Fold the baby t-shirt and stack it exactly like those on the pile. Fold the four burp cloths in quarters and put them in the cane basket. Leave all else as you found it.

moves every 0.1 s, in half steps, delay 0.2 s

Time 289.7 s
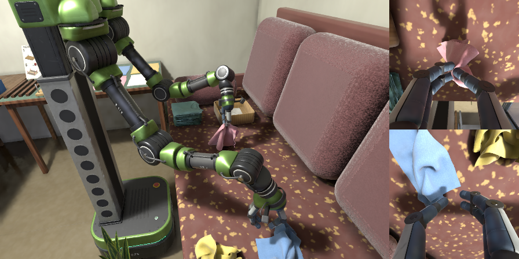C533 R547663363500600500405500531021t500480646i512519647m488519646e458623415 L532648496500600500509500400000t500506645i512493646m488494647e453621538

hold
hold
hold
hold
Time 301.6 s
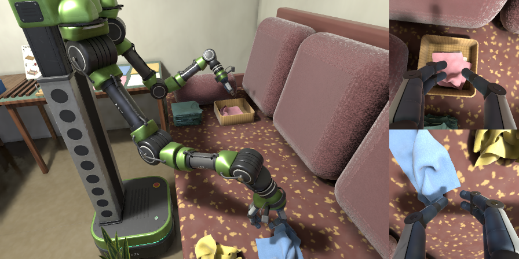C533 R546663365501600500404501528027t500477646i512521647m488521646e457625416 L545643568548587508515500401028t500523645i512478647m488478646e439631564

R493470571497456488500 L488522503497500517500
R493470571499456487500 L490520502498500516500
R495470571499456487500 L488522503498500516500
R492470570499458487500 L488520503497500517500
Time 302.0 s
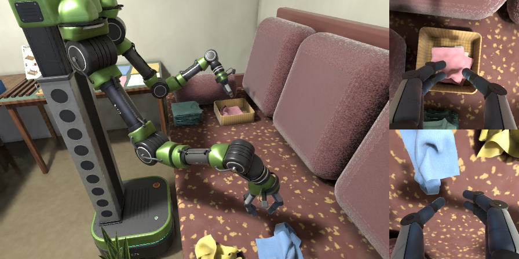C533 R546659374507600499401507508034t500474646i512525647m488525646e454628420 L544646568541591506515500401030t500524645i512477647m488477646e441630565

R494470569499458487500 L488520503496500515500
R492470570499458487500 L490520502496500515500
R495470571499456487500 L490522502498500516500
R493470571499456487500 L490522502498500516500
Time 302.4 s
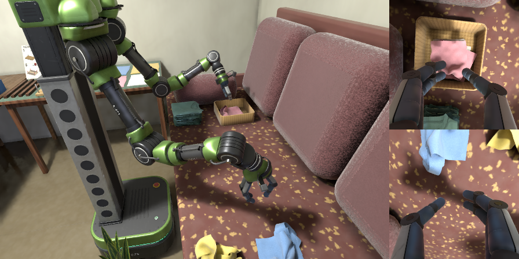C533 R545654387515599500403514481034t500474646i512525647m488525647e449631424 L542650568532595505515500401030t500524645i512477647m488477646e443628565

R493472567497458484500 L489520500498500514500
R492474565496460482500 L491518500499500512500
R493478562497462479500 L494516501498500510500
R493478562496462477500 L494516501498500510500
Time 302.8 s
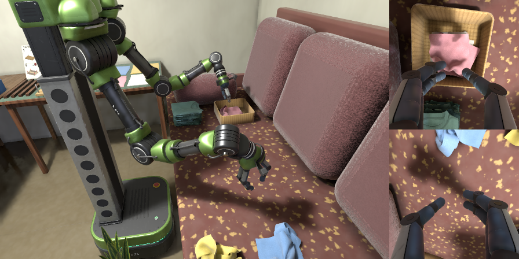C533 R545649398522597503412521458034t500474646i512525647m488525647e446633427 L541654568523597504515500401030t500524645i512477647m488477646e445627566

R493480562498462477500 L494516501497500508500
R493480562497462475500 L494516501497500508500
R492480561497462475500 L494516501499500507500
R492480561496462477500 L492516501500500509500
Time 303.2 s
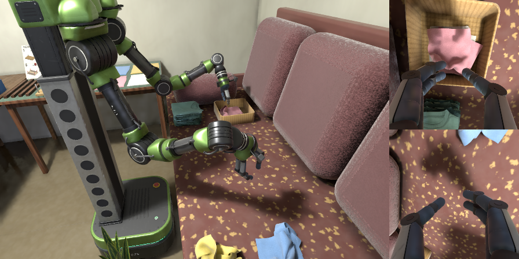C533 R544646408533594507426530440034t500474646i512525647m488525647e442635430 L540657568518598503515500401030t500524645i512477647m488477646e446627566

R492478561496462477500 L492516501500500509500
R493480562498462477500 L494516501500500509500
R493480562497462475500 L494516501499500507500
R492480561497462475500 L494514501497500508500
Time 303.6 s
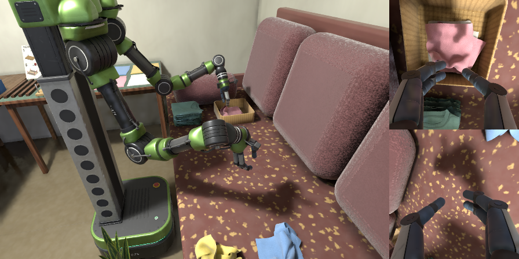C533 R544643417542590512442536427034t500474646i512525647m488525647e440636432 L539659568514599502515500401030t500524645i512477647m488477646e447626566

R492480561496464477500 L494516501497500508500
R495480557496466477500 L494514501500500509500
R497486541497474484500 L496510500
R497492523
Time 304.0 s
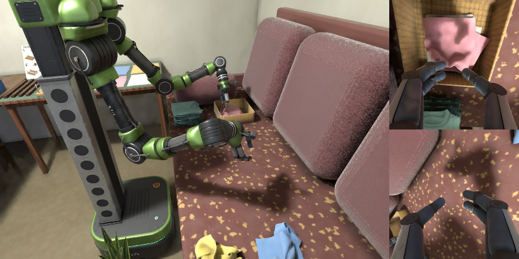C533 R543640428551583521466541415034t500474646i512525647m488525647e437637434 L538663568509600501515500401030t500524645i512477647m488477646e448625566

hold
L498500501
hold
hold
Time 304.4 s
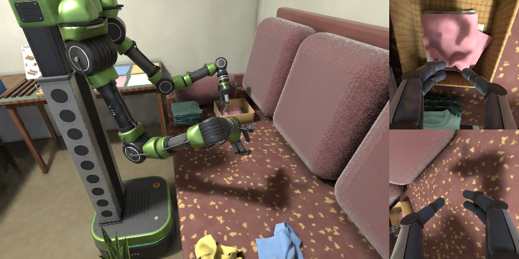C533 R543639432554581524477542412034t500474646i512525647m488525647e437638434 L538664568507600502515501401030t500524645i512477647m488477646e448625566

L499506498499512498500
L498512496503526497500
L499516494505536496500
L499518494505538496500
L500518491505538496500
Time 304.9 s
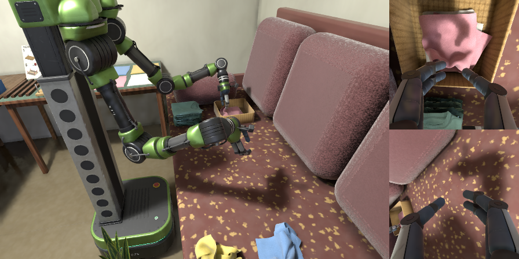C533 R543639432554581525477542412034t500474646i512525647m488525647e437638434 L538665568508600502507501400030t500524645i512477647m488477646e449624566

L501520493504540494500
L501520493506540493500
L499520494506540493500
L499518492505540496500
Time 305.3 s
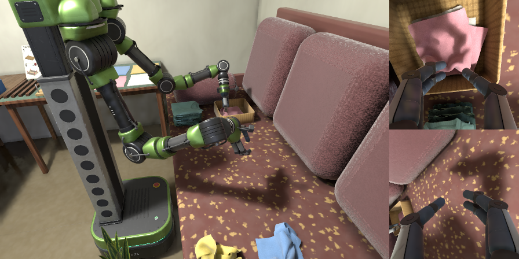C533 R543639432554581525477542412034t500474646i512525647m488525647e437638434 L538668567511599502486504401030t500524645i512477647m488477646e451623566

L499520494505536496500
L500526496503526497500
L499534498
L497538499
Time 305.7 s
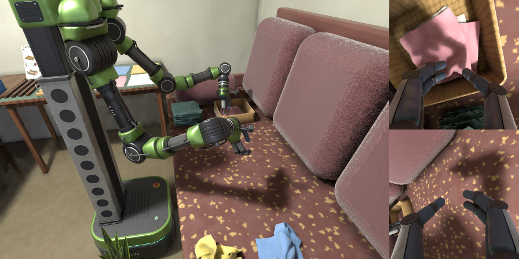C533 R543639432554581525477542412034t500474646i512525647m488525647e437638434 L539672566514599502465507407030t500524645i512477647m488477646e452623565

L497538499
L497528499
hold
hold
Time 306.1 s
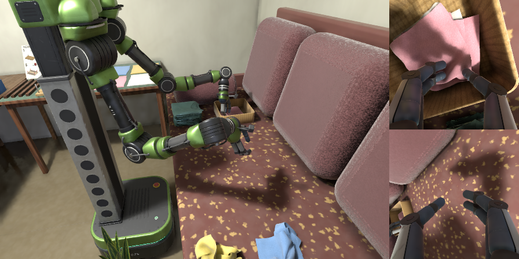C533 R543639432554581525477542412034t500474646i512525647m488525647e437638434 L539678565515599502461508408030t500524645i512477647m488477646e452623565

hold
hold
Lt500496500i500506500m500504500
hold
Lt500496500i500506500m500504500
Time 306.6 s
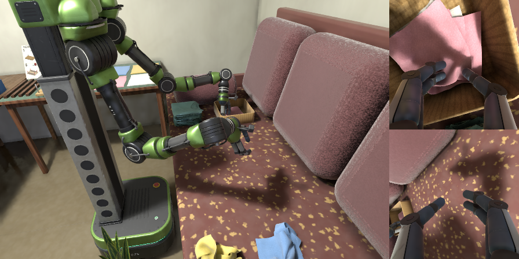C533 R543639432554581525477542412034t500474646i512525647m488525647e437638434 L539679565515599502461508408028t500523645i512478647m488478646e452623565

Lt500496500i500506499m500504500
Lt500496500i500506499m500504500
Lt500496500i500505500m500504500
Lt500496500i500504500m500505500
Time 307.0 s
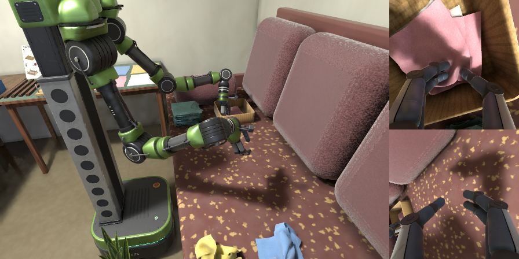C533 R543639432554581525477542412034t500474646i512525647m488525647e437638434 L539679565515599502461508408018t500518645i512485646m488482646e452623565

Lt500496500i500504500m500505500
Lt500496500i500505500m500505500
Lt500496500m500505500
Lt500496500i500505500m500505500
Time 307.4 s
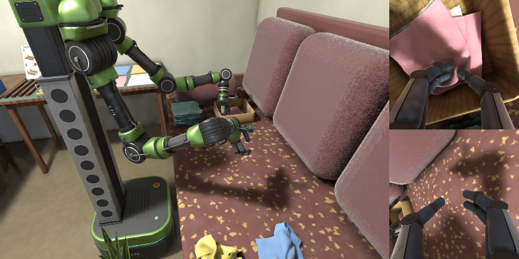C533 R543639432554581525477542412034t500474646i512525647m488525647e437638434 L539679565515599502461508408008t500514645i512490646m488487647e452623565

Lt500496500i500505500m500506500
Lt500495500i500505500m500506500
Lt500495500i500505500m500506499
Lt500494499i500506499m500507499
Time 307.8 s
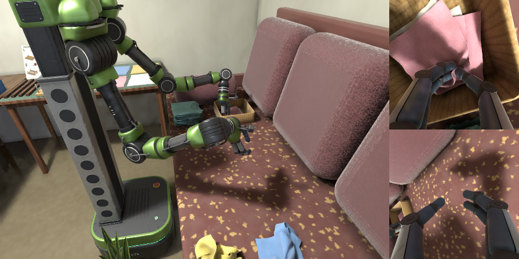C533 R543639432554581525477542412034t500474646i512525647m488525647e437638434 L539679565515599502461508408000t500509646i512494647m488492647e452623565

Lt500496498i500504498m500504498
Lt500486493i500512494m500511495
Lt500477487i500519490m500518491
Lt500473483i500523487m500522488
hold
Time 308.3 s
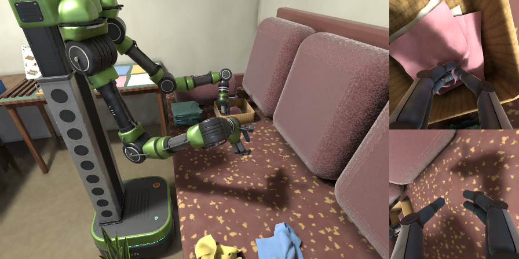C533 R543639432554581525477542412034t500474646i512525647m488525647e437638434 L539679565515599502461508408000t500508646i512496647m488495647e452623565

hold
Lt500474485
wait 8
L499494503
L502480504499496498500
L505464506498492496500
L508452507500490496500
L509448509500488496500
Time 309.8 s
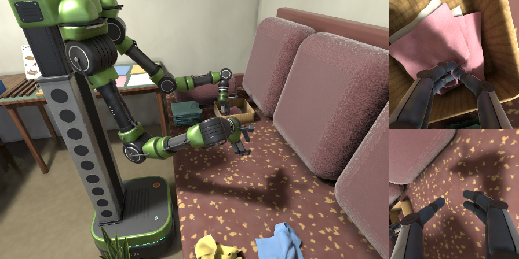C533 R543639432554581525477542412034t500474646i512525647m488525647e437638434 L539678565516599502462508408000t500506645i512496647m488496646e452623565

L510448508500488496500
L510448508498488495500
L510446508498488495500
L509452509498488495500
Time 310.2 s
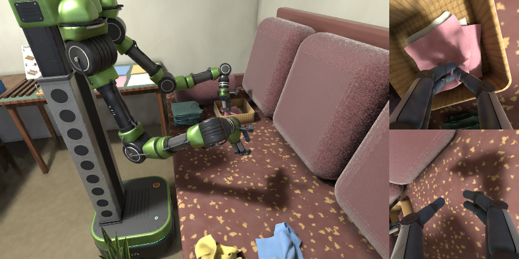C533 R543639432554581525477542412034t500474646i512525647m488525647e437638434 L541670567518598503468509405000t500506645i512496647m488496646e452623566

L505466506
hold
hold
hold
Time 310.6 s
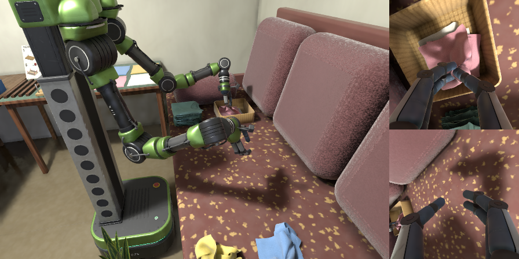C533 R543639432554581525477542412034t500474646i512525647m488525647e437638434 L542663568520598503474508404000t500506645i512496647m488496646e452622566

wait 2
L500478504499494494500
L503460507497486488500
L505444511496480482500
L505440511495478480500
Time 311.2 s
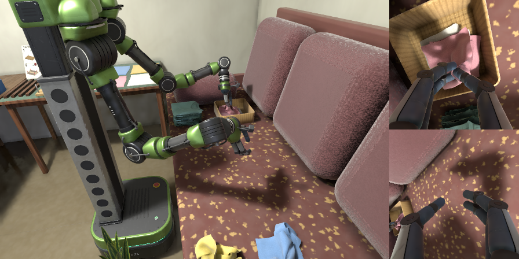C533 R543639432554581525477542412034t500474646i512525647m488525647e437638434 L543662568521598503475508404000t500506645i512496647m488496646e452622566

L505438511495478478500
L505438511495478478500
L506438513495478478500
L504438514495478480500
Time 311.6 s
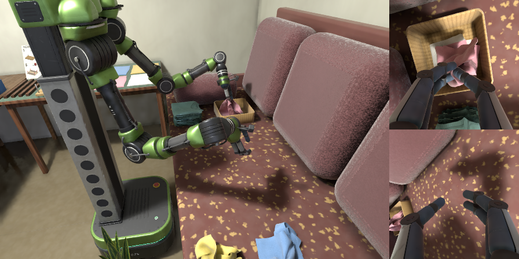C533 R543639432554581525477542412034t500474646i512525647m488525647e437638434 L544652570532595504489508401000t500506645i512496647m488496646e448625567

L506438513495478480500
L505438511495478480500
L503438507496484477500
L500438504498488477500
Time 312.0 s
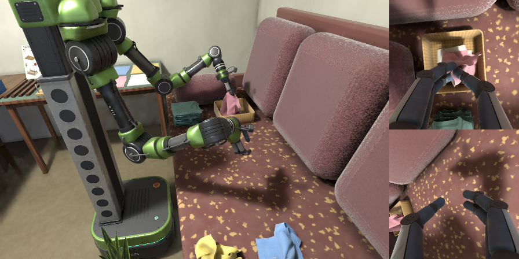C533 R543639432554581525477542412034t500474646i512525647m488525647e437638434 L546642572542591506502506400000t500506645i512496647m488496646e446627567

L499438503499492478500
L501438502499494478500
L500438500499496478500i500522488
L500438500499496478500
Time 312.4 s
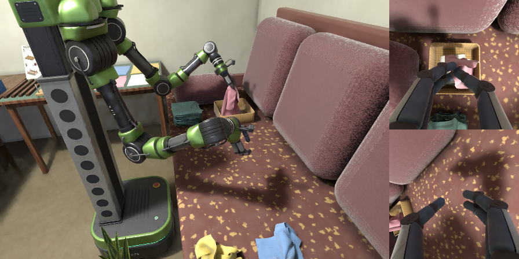C533 R543639432554581525477542412034t500474646i512525647m488525647e437638434 L546632573552585508509504401000t500506645i512496647m488496646e444628567

L498438501499494478500
L498438501499494478500
L498440501501494478500t500475485
L500440500501496478500
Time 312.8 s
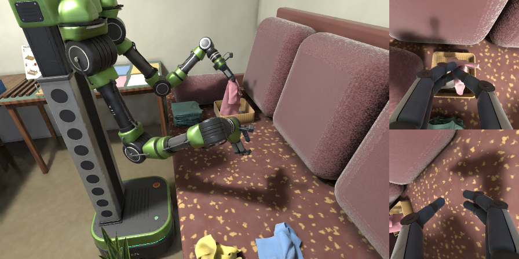C533 R543639432554581525477542412034t500474646i512525647m488525647e437638434 L547623573560579509512502401000t500506645i512496647m488496646e443628567

L499440498500496480500
L499440494501498482500
L500440489499498483500
L499442487499498483500
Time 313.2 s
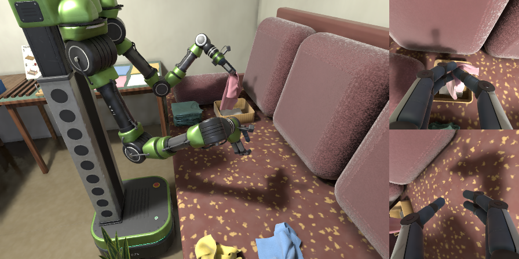C533 R543639432554581525477542412034t500474646i512525647m488525647e437638434 L547612573570571511515500401000t500506645i512496647m488496646e442629567

L499442487499498483500
L500442489502498484500
L500442489502498484500
L498446490500498485500
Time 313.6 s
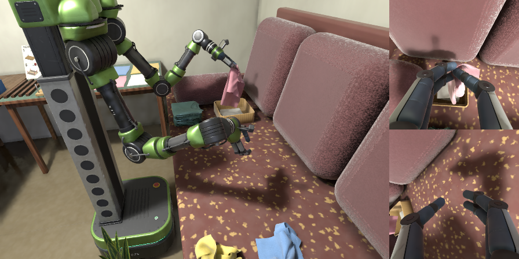C533 R543639432554581525477542412034t500474646i512525647m488525647e437638434 L548602571576564511516498401000t500506645i512496647m488496646e443628567

L497460493
L498476496
hold
L498496501501500497500
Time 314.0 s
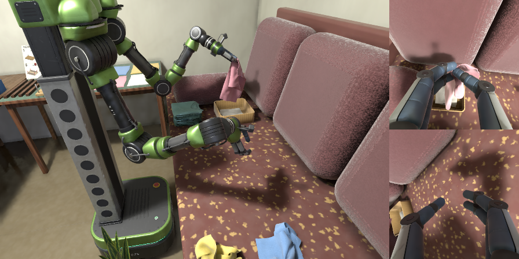C533 R543639432554581525477542412034t500474646i512525647m488525647e437638434 L548595569580559512517498401000t500506645i512496647m488496647e444627567

hold
hold
L497498499
hold
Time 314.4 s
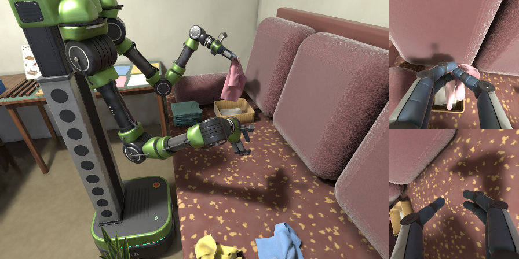C533 R543639432554581525477542412034t500474646i512525647m488525647e437638434 L548594569581558512517498401000t500506645i512496647m488496647e445627567

hold
hold
hold
R496496502499498498500 L498498496
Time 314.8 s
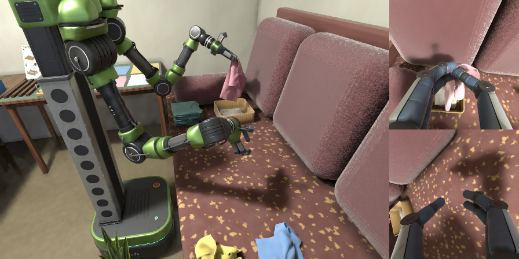C533 R543639432554581525477542412034t500474646i512525647m488525647e437638434 L548594569581557512517498401000t500506645i512496647m488496647e445627566

R492494512497492488500 L502494475
R488492523492484477500 L506492449
R486490533489478470500 L509488428
R485490535487474466500 L509488419
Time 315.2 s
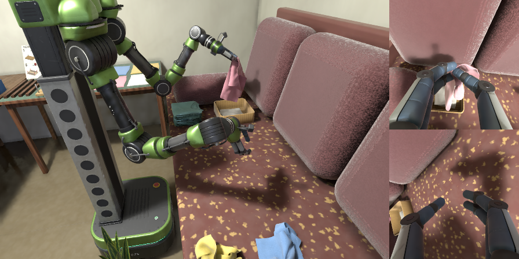C533 R543638433556579525480542412034t500474646i512525647m488525647e435638435 L548594567581558512517498401000t500506645i512496647m488496647e445627565

R483488536486472465500 L510486416499500498500
R483490536485472463500 L510486416
R484490538485472463500 L510488416501500497500
R484490538485472463500 L511488418501500497500
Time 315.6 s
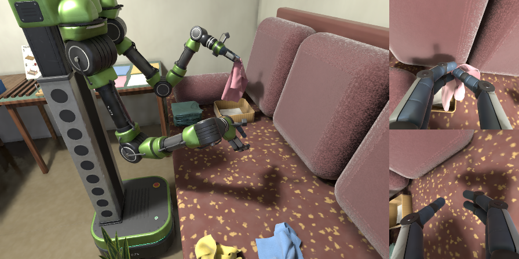C533 R541637438565571527497538408034t500474646i512525647m488525647e432639437 L550592556581557513517498401000t500506645i512496647m488496647e447627560

R485486540488474464500 L511492423
R484486542490474467500 L511496427
R484486547492476468500 L511500431
R485486549492476468500 L512500433
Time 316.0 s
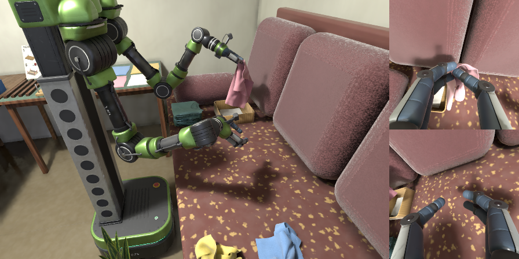C533 R539635445575558533521527406034t500474646i512525647m488525647e426640439 L552590541581557513517498402000t500506645i512496647m488496647e449626552

R485486549494476468500 L511500436
R487484548493476466500 L511500436
R486486546493476466500 L510502434
R486486546491474467500 L512502433
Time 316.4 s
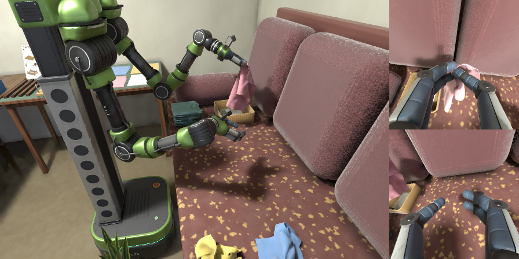C533 R537632453579546541538518409034t500474646i512525647m488525647e423641441 L555591530582556513517498402000t500506645i512496647m488496647e450625547

R486486546492474468500 L512502433
R486484546494476468500 L511502436
R488488541500476471500 L509502443
R491492533505478478500 L506502451
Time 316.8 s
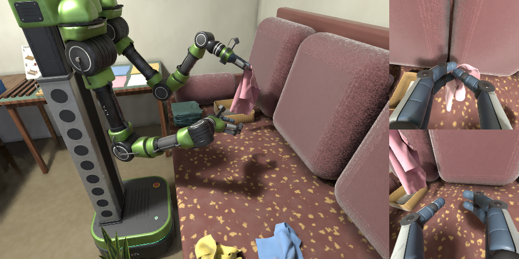C533 R535630460580533551552506415034t500474646i512525647m488525647e422641442 L557591519582556513517498402000t500506645i512496647m488496647e451623542

R495494527510478482500 L507502457
R495494524512480483500 L506504460
R495496524515480484500 L507504462
R495496524513480485500 L505504463
